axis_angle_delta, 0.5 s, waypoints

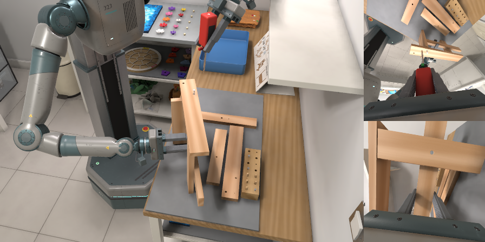R 620 -102 931, 66 75 0, 0 0 -100, 50. L 530 38 1245, -14 -61 -78, 96 -26 4, 42. Base. Camera 1126 -691 1818, -49 51 -71, 73 69 -1

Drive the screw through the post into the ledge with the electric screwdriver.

right position: 0.0 -0.2 0.0; rotation: -0.49 0.83 0.25 0.1; gripper: 4.0
left position: 1.2 -7.4 -1.2; rotation: 0.69 0.17 -0.71 6.8; gripper: 3.1
